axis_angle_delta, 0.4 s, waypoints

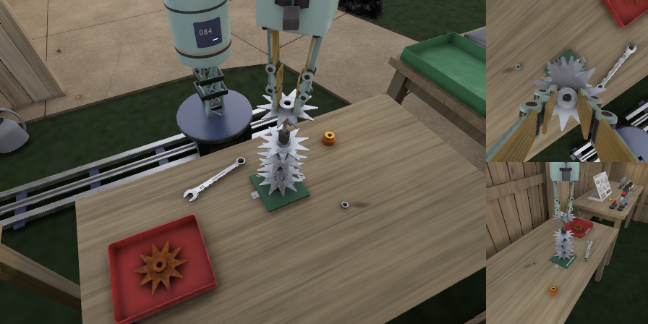R 951 -63 348, 0 0 -100, -72 -69 0, 35. Camera 1362 -327 741, -58 21 -79, 39 92 -4

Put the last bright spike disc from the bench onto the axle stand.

position: 0.0 0.0 -5.4; rotation: -0.15 -0.99 -0.08 0.1; gripper: 2.4
